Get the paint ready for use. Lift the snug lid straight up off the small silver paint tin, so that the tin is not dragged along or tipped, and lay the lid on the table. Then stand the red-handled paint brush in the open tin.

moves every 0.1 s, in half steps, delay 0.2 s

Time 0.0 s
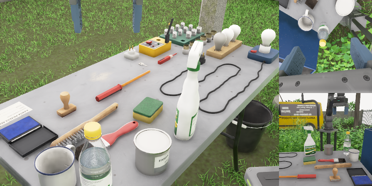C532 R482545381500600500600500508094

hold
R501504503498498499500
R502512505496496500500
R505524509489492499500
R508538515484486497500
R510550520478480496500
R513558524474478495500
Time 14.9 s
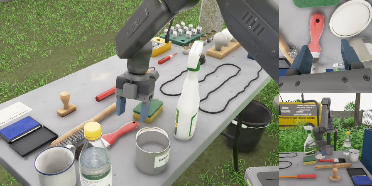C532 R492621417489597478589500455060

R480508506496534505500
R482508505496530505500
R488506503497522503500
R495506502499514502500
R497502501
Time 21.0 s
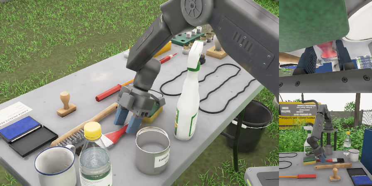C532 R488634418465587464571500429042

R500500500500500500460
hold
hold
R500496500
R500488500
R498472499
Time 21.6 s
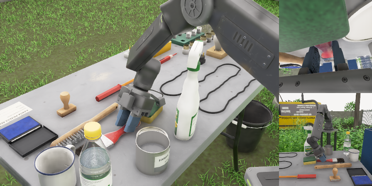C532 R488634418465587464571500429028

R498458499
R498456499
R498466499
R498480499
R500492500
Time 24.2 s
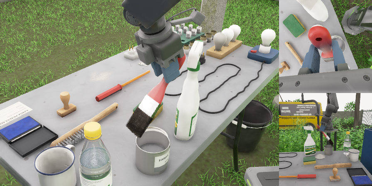C532 R516578399535591522553500415028

R514496489507504490500
R507498494503502495500
hold
hold
hold
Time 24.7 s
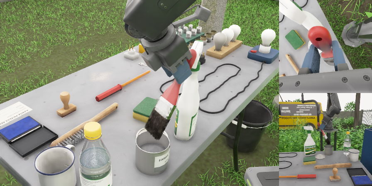C532 R521576396547584527550500413028

R498512499
R498524499
R496540498
R495554497
R493564497
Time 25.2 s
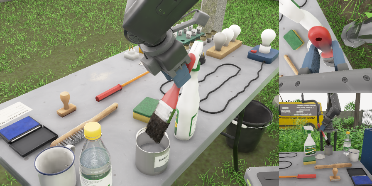C532 R520581395547584527550500413028

R491562496
R494554495
R495544496
R496532498
R498522499500500500532
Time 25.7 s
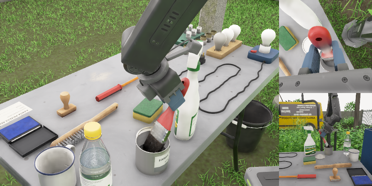C532 R519596394547584527550500413028

R500512500
hold
hold
hold
hold
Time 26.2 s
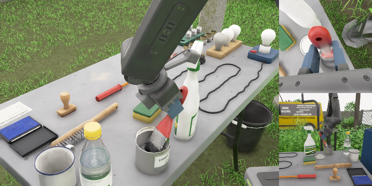C532 R518599394547584527550500413038

hold
hold
hold
hold
R496486498
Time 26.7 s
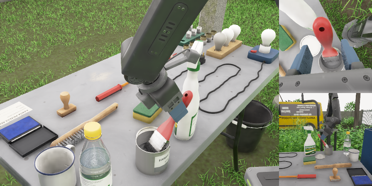C532 R518599394547584527550500413060

R495468497
R491442496
R490420493
R488408492
R487412494
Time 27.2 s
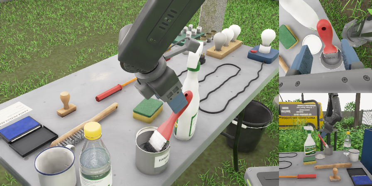C532 R517587393547584527550500413060

R491434496
R495458497
R498480499500500500500
hold
hold
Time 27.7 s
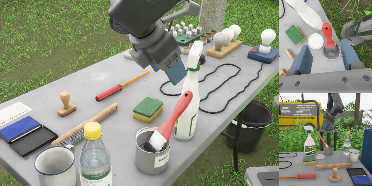C532 R515572392547584527550500413060

hold
hold
hold
hold
hold
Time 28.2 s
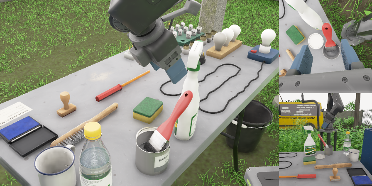C532 R515572392547584527550500413060

hold
hold
hold
hold
hold
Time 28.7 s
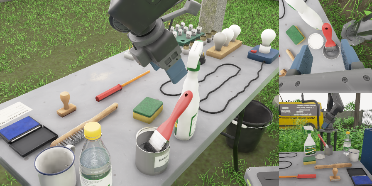C532 R515572392547584527550500413060

hold
hold
hold
hold
hold
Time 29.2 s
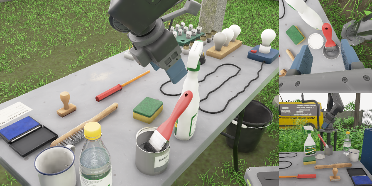C532 R515572392547584527550500413060

done
